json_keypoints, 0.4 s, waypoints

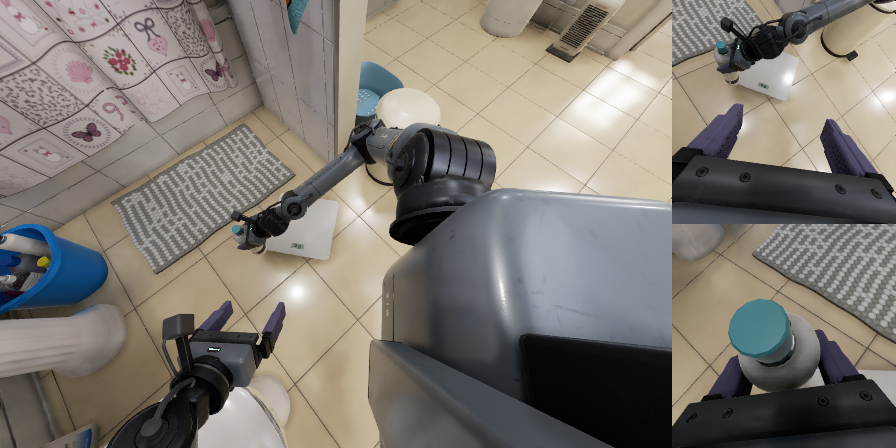R 515 -273 242, 70 6 -71, 9 -100 0, 68. L 315 -41 569, -5 -64 -77, -99 -7 11, 94. Base. Camera 163 -56 1013, 3 -36 -93, -100 -10 0
{"right": {"points": [430.2, -280.8, 327.5, 510.6, -229.2, 242.4, 518.6, -317.2, 242.5]}, "left": {"points": [320.2, 35.4, 661.0, 258.2, -45.0, 575.3, 371.2, -37.4, 562.2]}, "base": [0.0, 0.0, 0.000]}

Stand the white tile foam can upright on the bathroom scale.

{"right": {"points": [433.7, -279.3, 328.8, 515.0, -232.9, 244.1, 521.7, -311.1, 244.1]}, "left": {"points": [323.1, 36.4, 661.6, 261.3, -44.0, 575.8, 374.3, -36.4, 563.0]}, "base": [-64.0, 23.6, -0.135]}
